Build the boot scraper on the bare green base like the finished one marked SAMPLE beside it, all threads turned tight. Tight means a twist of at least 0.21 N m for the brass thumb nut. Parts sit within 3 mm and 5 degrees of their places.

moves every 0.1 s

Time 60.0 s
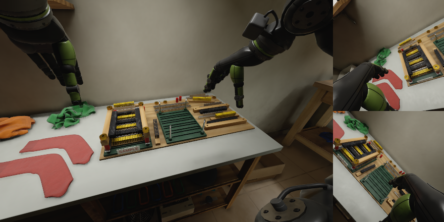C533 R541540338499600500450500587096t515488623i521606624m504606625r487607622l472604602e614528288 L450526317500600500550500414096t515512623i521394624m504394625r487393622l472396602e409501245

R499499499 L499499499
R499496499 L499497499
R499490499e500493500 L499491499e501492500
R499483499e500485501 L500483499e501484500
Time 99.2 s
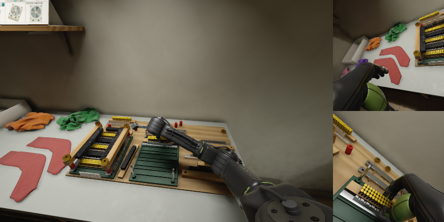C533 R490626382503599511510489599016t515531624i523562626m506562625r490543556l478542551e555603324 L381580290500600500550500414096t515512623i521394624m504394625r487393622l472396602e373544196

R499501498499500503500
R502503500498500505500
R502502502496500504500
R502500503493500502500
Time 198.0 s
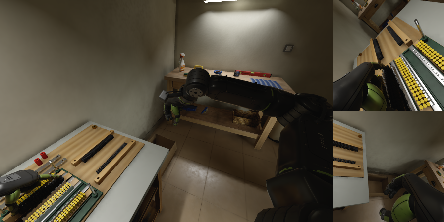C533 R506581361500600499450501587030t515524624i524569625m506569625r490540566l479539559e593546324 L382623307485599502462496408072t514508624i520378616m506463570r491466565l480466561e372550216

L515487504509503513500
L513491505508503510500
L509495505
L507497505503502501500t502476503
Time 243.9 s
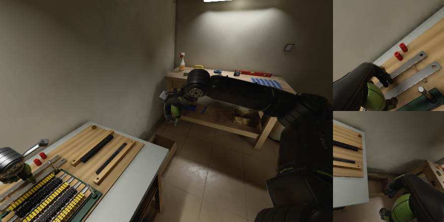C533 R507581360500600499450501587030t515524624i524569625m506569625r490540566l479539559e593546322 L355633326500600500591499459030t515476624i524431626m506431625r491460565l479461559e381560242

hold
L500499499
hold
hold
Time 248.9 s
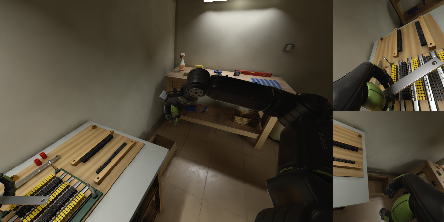C533 R506581360500600499450501587030t515524624i524569625m506569625r490540566l479539559e593546323 L375608296499600500499500400016t515469624i524439625m506438625r490458556l478458551e372551197

L513499482500519500500
L513498482500519500500
L512499482500518500500
L510502484500516500500
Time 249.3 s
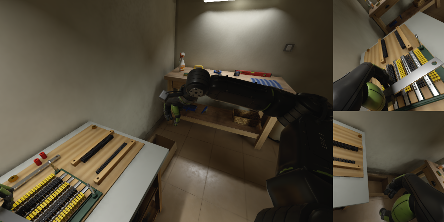C533 R506581360500600499450501587030t515524624i524569625m506569625r490540566l479539559e593546323 L381609288499600500471500404016t515469624i524439625m506438625r490458556l478458551e373553191

L508505488500513500500
L505503493500507500500
L502500497500502500500
hold
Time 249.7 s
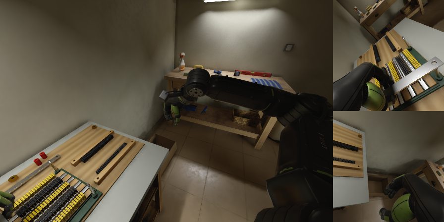C533 R506581360500600499450501587030t515524624i524569625m506569625r490540566l479539559e593546323 L383611285499600500459500409016t515469624i524439625m506438625r490458556l478458551e373554189

Li496518493r500499500
L501499500
L501504500500499499500
L501509501499499498500
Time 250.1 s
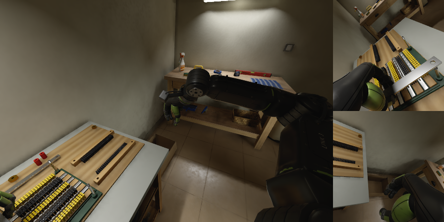C533 R506581360500600499450501587030t515524624i524569625m506569625r490540566l479539559e593546323 L383612285499600500460500408016t515469624i522438625m506438625r490457556l478458551e373554190

L501506500
L501501500500500499500
L501498499
hold
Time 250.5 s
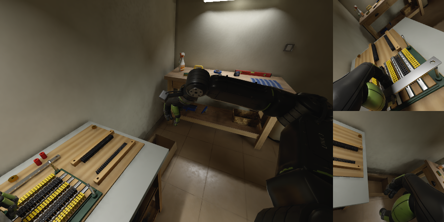C533 R506581360500600499450501587030t515524624i524569625m506569625r490540566l479539559e593546323 L383614285501600499460500408016t515469624i522438625m506438625r490457556l478458551e373555190

hold
hold
L501498500
hold
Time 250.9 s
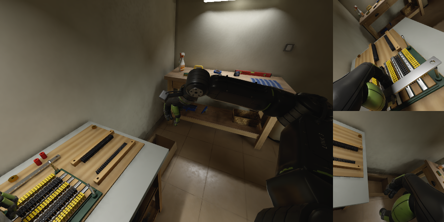C533 R506581360500600499450501587030t515524624i524569625m506569625r490540566l479539559e593546323 L383614285501600499460500408016t515469624i522438625m506438625r490457556l478458551e373555191

hold
hold
L501498499500502500500
L501498498500504500500
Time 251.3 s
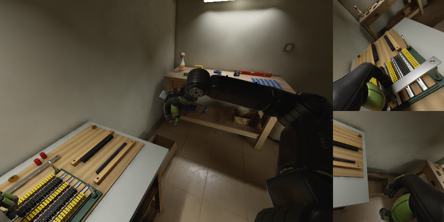C533 R506581360500600499450501587030t515524624i524569625m506569625r490540566l479539559e593546323 L383614285501600499459500409016t515469624i522438625m506438625r490457556l478458551e373555191

hold
hold
hold
L502498500500500499500
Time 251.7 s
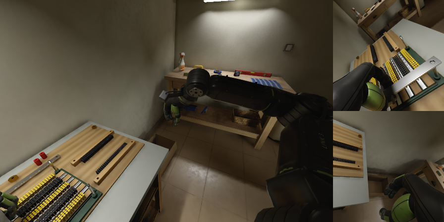C533 R506581360500600499450501587030t515524624i524569625m506569625r490540566l479539559e593546323 L383614285501600499457500410016t515469624i522438625m506438625r490457556l478458551e373555191

Le500497503
L501500499
L500501499499500500500
L501502500t503469487
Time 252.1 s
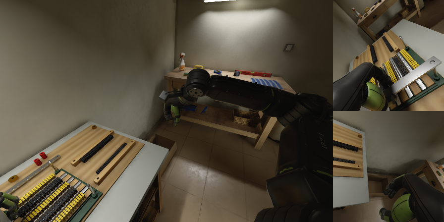C533 R506581360500600499450501587030t515524624i524569625m506569625r490540566l479539559e593546323 L383615285502600499457500410016t515469624i522438625m506438625r490457556l478458551e373554191

L501501500500500500500
L500501499
L500501497
L500501498
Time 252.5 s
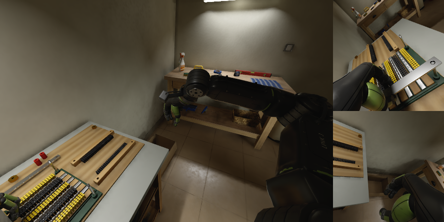C533 R506581360500600499450501587030t515524624i524569625m506569625r490540566l479539559e593546323 L383616285502600498457500410016t515469624i522438625m506438625r490457556l478458551e373555191

L501501500
hold
L501499499
hold
hold
